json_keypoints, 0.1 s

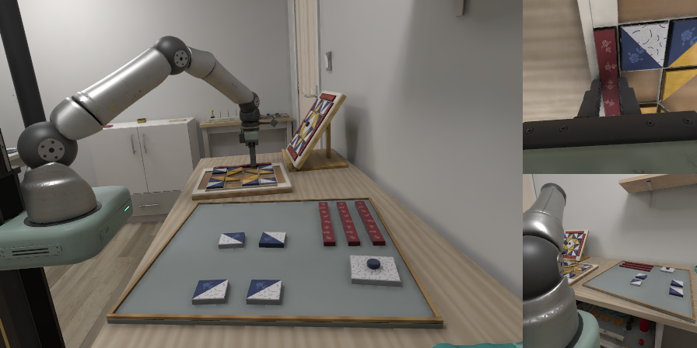R 504 456 38, 0 0 -100, 0 -100 0, 23. Base. Camera 502 -781 337, 2 96 -27, 100 -4 -7
{"arm": {"points": [504.6, 455.8, 157.8, 504.2, 477.2, 37.8, 504.0, 434.3, 37.8]}, "base": [0.0, 0.0, 0.000]}

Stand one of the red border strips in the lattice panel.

{"arm": {"points": [504.5, 455.9, 155.1, 504.2, 484.8, 35.1, 503.9, 426.9, 35.2]}, "base": [-0.1, 0.2, 0.000]}
